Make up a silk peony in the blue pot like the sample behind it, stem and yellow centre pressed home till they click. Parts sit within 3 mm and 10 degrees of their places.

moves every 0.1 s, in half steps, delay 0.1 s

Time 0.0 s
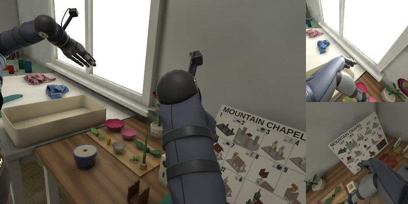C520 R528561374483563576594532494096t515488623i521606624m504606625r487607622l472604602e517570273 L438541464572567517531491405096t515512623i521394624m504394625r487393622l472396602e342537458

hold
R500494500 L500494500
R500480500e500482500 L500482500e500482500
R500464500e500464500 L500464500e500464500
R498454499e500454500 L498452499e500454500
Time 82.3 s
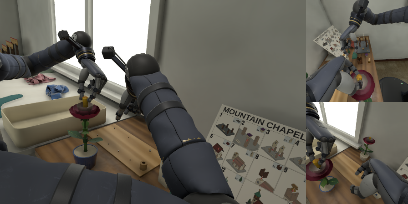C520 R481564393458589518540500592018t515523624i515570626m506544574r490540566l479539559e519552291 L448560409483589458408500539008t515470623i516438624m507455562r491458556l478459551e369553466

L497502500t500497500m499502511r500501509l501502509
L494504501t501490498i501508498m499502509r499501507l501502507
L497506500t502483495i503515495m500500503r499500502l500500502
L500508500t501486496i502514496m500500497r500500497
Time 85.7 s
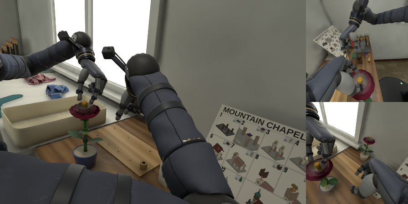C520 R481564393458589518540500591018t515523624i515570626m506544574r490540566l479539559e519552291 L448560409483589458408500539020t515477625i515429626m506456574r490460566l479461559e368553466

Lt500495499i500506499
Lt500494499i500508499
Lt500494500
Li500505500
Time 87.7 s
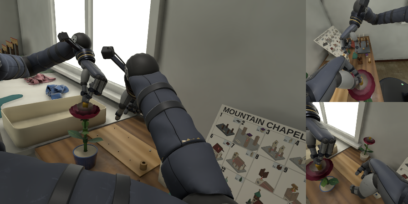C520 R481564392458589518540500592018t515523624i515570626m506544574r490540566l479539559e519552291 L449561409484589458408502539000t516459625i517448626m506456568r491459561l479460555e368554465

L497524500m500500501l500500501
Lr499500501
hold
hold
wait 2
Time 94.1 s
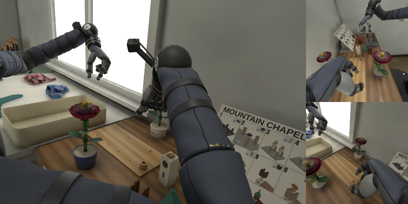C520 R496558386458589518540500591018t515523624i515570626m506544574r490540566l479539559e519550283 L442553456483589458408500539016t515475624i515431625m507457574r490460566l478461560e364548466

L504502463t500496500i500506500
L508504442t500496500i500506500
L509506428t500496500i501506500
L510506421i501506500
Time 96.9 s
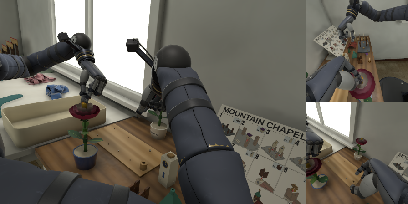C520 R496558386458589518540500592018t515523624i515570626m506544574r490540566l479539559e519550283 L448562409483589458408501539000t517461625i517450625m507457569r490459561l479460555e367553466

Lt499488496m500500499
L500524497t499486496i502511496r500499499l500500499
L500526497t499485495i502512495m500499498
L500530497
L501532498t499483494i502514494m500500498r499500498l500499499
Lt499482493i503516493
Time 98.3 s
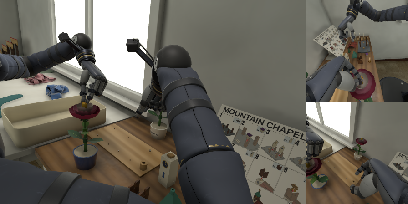C520 R496558386458589518540500591018t515523624i515570626m506544574r490540566l479539559e519550283 L449562409483589458408500539000t518462623i517447624m507456571r490459563l478460556e368554466

L498496496t497512501i499487500r500500502l500500502
L498488499t498508501i500496501
L500490500t500502501i500500501r500500501l500501501
Lt500498500
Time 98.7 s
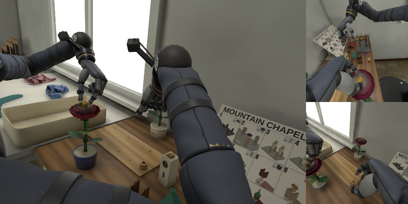C520 R496558386458589518540500591018t515523624i515570626m506544574r490540566l479539559e519550283 L448561409483589458408500539015t515475624i515432626m507456574r490459566l478460559e368553466

L500500500l501501501
hold
L498502499
L498508499
L497514500
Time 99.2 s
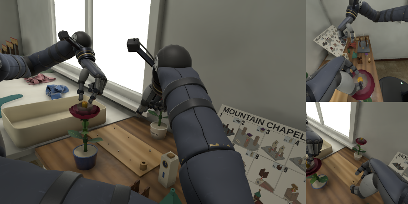C520 R496558386458589518540500592018t515523624i515570626m506544574r490540566l479539559e519550283 L448560409483589458408500539012t515472624i515434626m507456574r490460566l479461560e368553466

L497518500
L497518500
L500510500
L500504500
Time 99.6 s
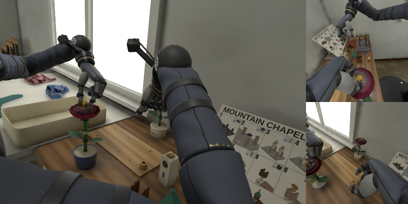C520 R496558386458589518540500592018t515523624i515570626m506544574r490540566l479539559e519550283 L448564409483589458408500539011t515472624i515435626m507456574r490460566l479461560e366554465

hold
hold
Lt499502501
Li499498500
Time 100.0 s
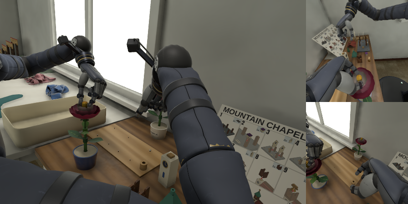C520 R496558386458589518540500592018t515523624i515570626m506544574r490540566l479539559e519550283 L448564409483589458408500539010t515471624i515435626m507456574r490460566l479461560e366554465

hold
Lt500495500i500504500
hold
Lt500494500i501505500
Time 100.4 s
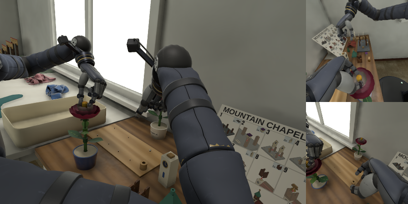C520 R496558386458589518540500591018t515523624i515570626m506544574r490540566l479539559e519550283 L448564409483589458408500539009t515470625i515436625m507456574r490460566l479461560e366554465

Lt500499500i500502500
Lt500495498i501505498r500500499l500500499
Lt500490497i501509497m500500497r500500497l500500497
Lt501489497i502510497l501500497
L500496500t501489497m500500497r500500497l501499497
Lm500500497r500500497
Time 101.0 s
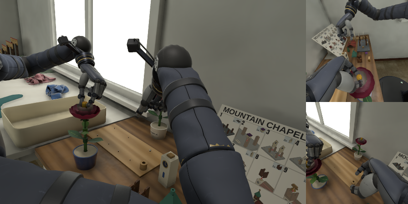C520 R496558386458589518540500591018t515523624i515570626m506544574r490540566l479539559e519550283 L448564409483589458408500539004t515467625i516439625m507456572r490460564l479461557e366554465

Li501510497m500500497r500500497l500500498
Lm500500497r500500497l500500498
hold
Lm500500497r500499497l500499498
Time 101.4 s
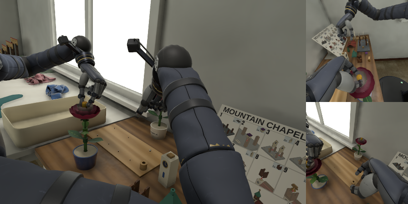C520 R496558386458589518540500592018t515523624i515570626m506544574r490540566l479539559e519550283 L448564409482589458408500539004t515467625i516439625m507456568r490460560l479460554e366554465

Lt501494498i501505498m500500499r500500499l500500499
Lt500499500i500501500m500500501r500500501l500500501
L500500500t500501500i500499500
Lt500503500i500498500
L500502500t500503500i500496500
Lt500506500i499494500m500500502r500500502l500500501
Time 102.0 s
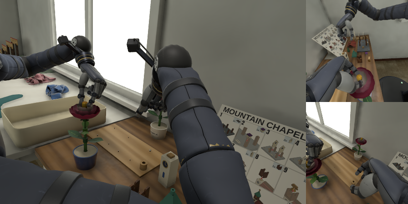C520 R496558386458589518540500592018t515523624i515570626m506544574r490540566l479539559e519550283 L448564409483589458408500539007t515469625i515438626m507456568r490460560l478460554e366554465

Lr500500503l500500502
Lt500506500i499495500m500500502r500500504l500500503
L502492501t500506500i500494500m499500502l500500502
L502476507t500507500i500493501m499500502r500500502l500500502
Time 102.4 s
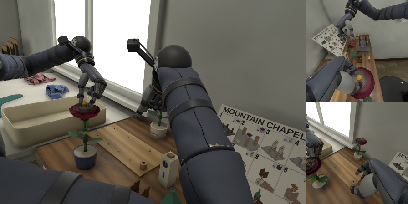C520 R496558386458589518540500592018t515523624i515570626m506544574r490540566l479539559e519550283 L448564409483589458408500539009t515470624i515436625m507456569r490460562l478460556e366554465

L502462522m500500502r500500502
L501458547t500500501i499500500m500500502
L496466569t500498500i500502500m500500502l501500501
L488482588t500498500i500502500m500500502
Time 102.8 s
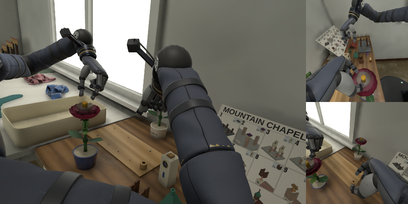C520 R496558386458589518540500591018t515523624i515570626m506544574r490540566l479539559e519550283 L448558413483589458408500539019t515477624i515429626m506456572r490460565l478460558e368552466

L485492598
L486494601l500501501
L485494598e490486500
L485494596
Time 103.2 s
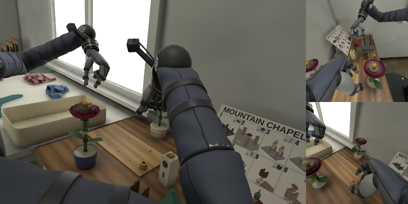C520 R496558386458589518540500591018t515523624i515570626m506544574r490540566l479539559e519550283 L445554436483589458408501539016t515475624i515431626m506456574r490460566l479460559e363550465

L486494581
L491496559
L496498537
hold
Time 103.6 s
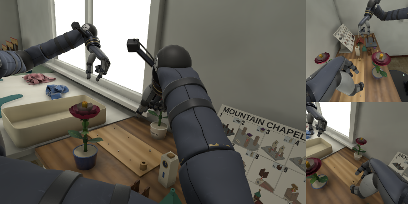C520 R496558386458589518540500591018t515523624i515570626m506544574r490540566l479539559e519550283 L442553454483589458408501539016t515475624i515431626m506456574r490460566l478461560e363548466

L499500502
hold
hold
hold
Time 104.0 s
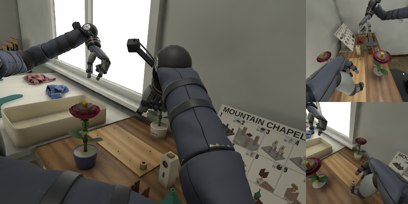C520 R496558386458589518540500591018t515523624i515570626m506544574r490540566l479539559e519550283 L442553456483589458408500539016t515475624i515431626m506456574r490460566l478461560e363548466

hold
hold
hold
hold
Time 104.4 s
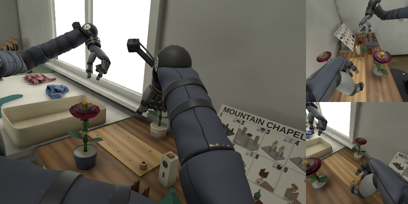C520 R496558386458589518540500591018t515523624i515570626m506544574r490540566l479539559e519550283 L442553456483589458408500539016t515475624i515431626m506456574r490460566l478461560e363548466

hold
hold
hold
hold
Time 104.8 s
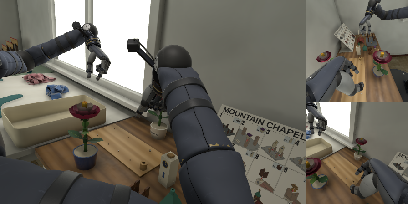C520 R496558386458589518540500591018t515523624i515570626m506544574r490540566l479539559e519550283 L442553456483589458408500539016t515475624i515431626m506456574r490460566l478461560e363548466

done
